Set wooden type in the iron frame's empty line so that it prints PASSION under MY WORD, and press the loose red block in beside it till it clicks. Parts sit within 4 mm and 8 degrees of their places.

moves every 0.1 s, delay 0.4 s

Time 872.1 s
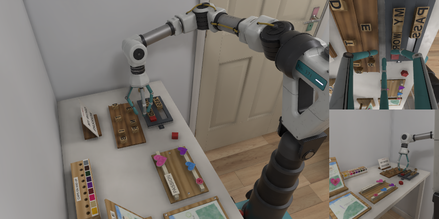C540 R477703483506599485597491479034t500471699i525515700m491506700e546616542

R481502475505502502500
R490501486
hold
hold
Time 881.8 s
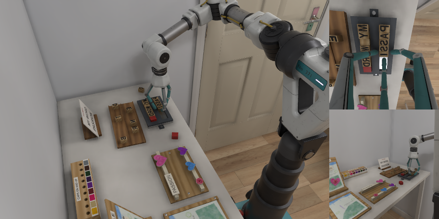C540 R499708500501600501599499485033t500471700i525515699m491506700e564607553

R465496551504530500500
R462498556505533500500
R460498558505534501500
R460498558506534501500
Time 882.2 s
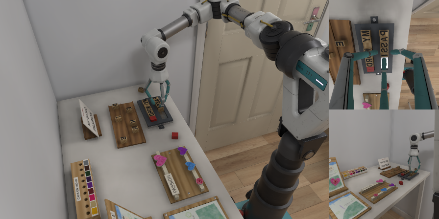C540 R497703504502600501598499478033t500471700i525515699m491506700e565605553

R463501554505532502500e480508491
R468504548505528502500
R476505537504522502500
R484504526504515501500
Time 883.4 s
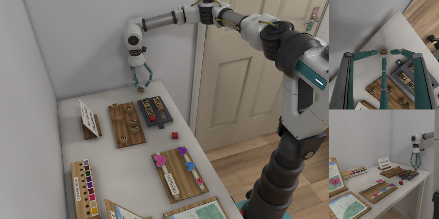C540 R472705541504599510558506419033t500471700i525515699m491506700e555610548

R501514498499493500500
R501516499
R501513499
R501508499
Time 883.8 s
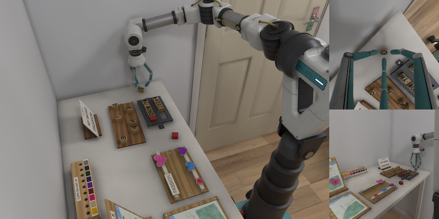C540 R472705541504599510560506421033t500471700i525515699m491506700e555610548

hold
hold
hold
R501499500
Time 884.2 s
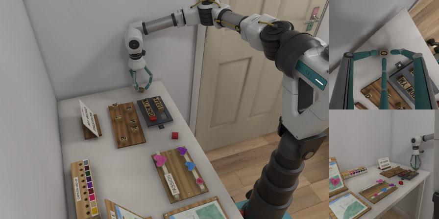C540 R472710540503600509565505424033t500471700i525515699m491506700e554612548

hold
Rt500509500i492495500
hold
hold
Rt500503500i497498500
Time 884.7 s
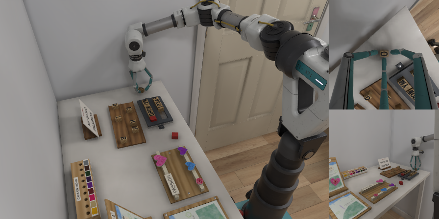C540 R472711540503600509565505424033t500471700i525515699m491506700e554612548

Rt500504499i495496500
Rt500505499i494495500
Rt500506499i493493499
Ri492491498
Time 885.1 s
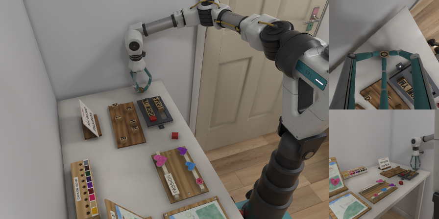C540 R472711540503600509565505424024t500479700i519512700m491506700e554612548

Rt500507498i492490496
hold
hold
R502490499
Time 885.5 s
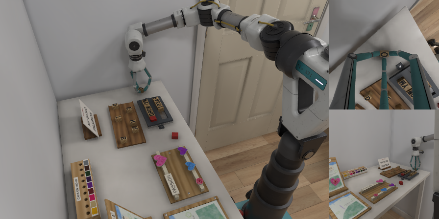C540 R472711540503600509565505424022t500479700i518512701m491506700e554612548

R503480498
R506471492500497501500
R512467484500494501500
R522472468499487503500
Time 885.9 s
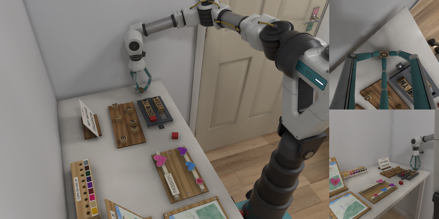C540 R472711540503600509565505424022t500479700i517511700m491506700e554612548

R533479453499480504500
R541487441498474506500
R546493434499472506500
R547497432499471507500
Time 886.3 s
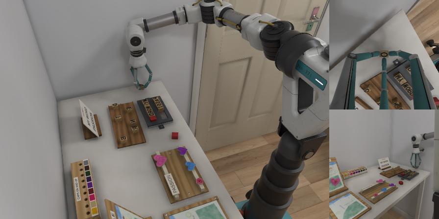C540 R473704538502600509568506427022t500479700i517511700m491506700e556610549

R548499431500471506500
R544501436500472506500
R540502443500475505500
R531503457500481504500
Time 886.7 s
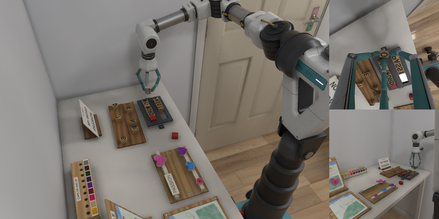C540 R484700520493599508584510447022t500479700i517511700m491506700e565605553

R522503470500487503500
R513502482
hold
hold
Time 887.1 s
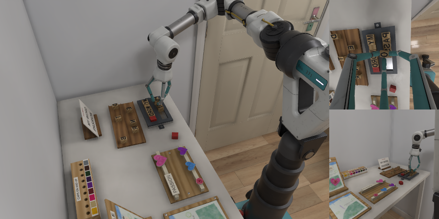C540 R497701501485599506595516474022t500480700i517511700m491506700e569602555

hold
hold
hold
R501503500500497501500
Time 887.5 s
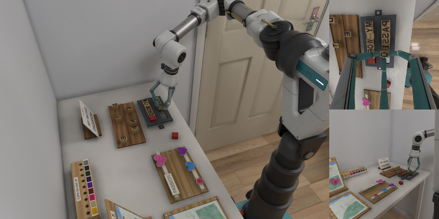C540 R501701495482598505597519482022t500480700i517511700m491506700e569602555

R501507500500495501500
R501511500500495501500
R501512500
R501511500
R502508500
R504505500
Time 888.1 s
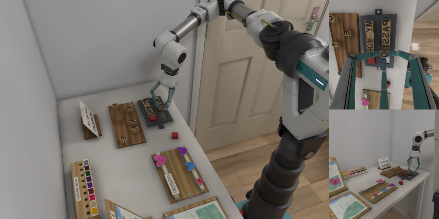C540 R501702495482598504597519484022t500480700i517511700m491506700e570602555

R505502501501500500500
R503502500502500497500
R499502500503500493500
R496502499504500489500
